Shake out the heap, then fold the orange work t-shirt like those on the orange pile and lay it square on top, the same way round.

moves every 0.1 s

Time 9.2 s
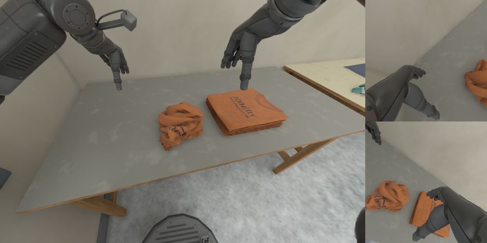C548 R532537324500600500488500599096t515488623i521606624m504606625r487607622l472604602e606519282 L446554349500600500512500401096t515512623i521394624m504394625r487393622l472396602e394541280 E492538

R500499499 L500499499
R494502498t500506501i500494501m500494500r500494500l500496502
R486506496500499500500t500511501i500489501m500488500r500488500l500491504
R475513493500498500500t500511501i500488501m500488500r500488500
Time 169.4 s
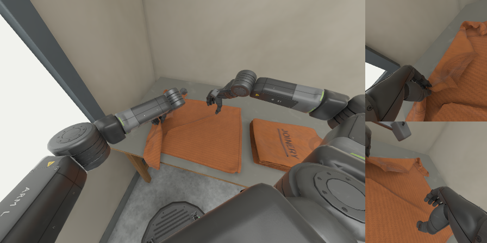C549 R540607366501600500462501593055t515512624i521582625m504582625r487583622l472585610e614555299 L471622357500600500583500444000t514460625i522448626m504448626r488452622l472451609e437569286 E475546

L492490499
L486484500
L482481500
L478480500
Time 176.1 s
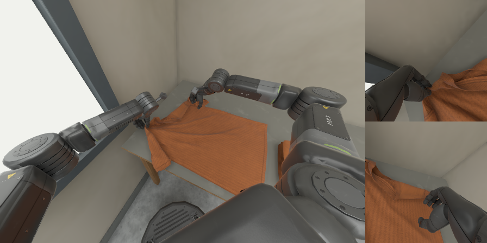C549 R518614381500600500450500586039t515520624i521574625m504575625r487576622l473578610e598560316 L452629354509599493577489437000t514460625i522448626m504448626r488452622l472451609e416572280 E475546

R471515518500494500500
R472518517501494500500
R473521517501494501500
R476524515501494501500
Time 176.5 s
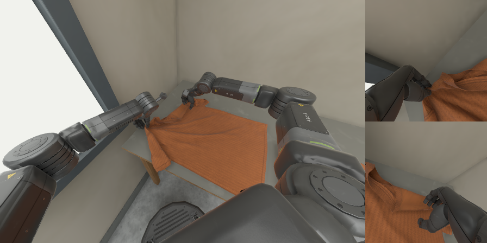C549 R507622388500600500442500582042t515519624i521575625m504575625r487576622l473578610e587564323 L452629354509599493577489437000t514460625i522448626m504448626r488452622l472451609e416572280 E475546

R479525513502495501500
R484521510502496500500
R489515507501497500500
R493507503
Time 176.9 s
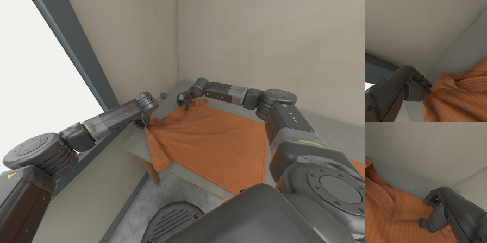C549 R501631393499600501438499578042t515519624i521575625m504575625r487576622l473578610e579569326 L452629354509599493577489437000t514460625i522448626m504448626r488452622l472451609e416572279 E475546

R497502500
hold
hold
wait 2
R502501498500499500500
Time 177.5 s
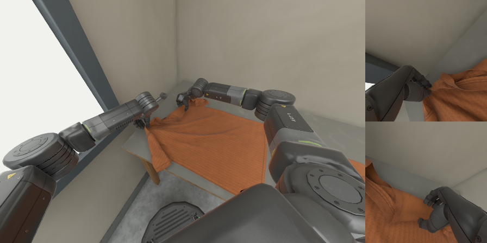C549 R501631393499600501438499578042t515519624i521575625m504575625r487576622l473578610e578569326 L452629354509599493577489437000t514460625i522448626m504448626r488452622l472451609e416572279 E475546

R503504497500498500500e503498499
R504508497500498500500
R504510497501497500500
R503514497
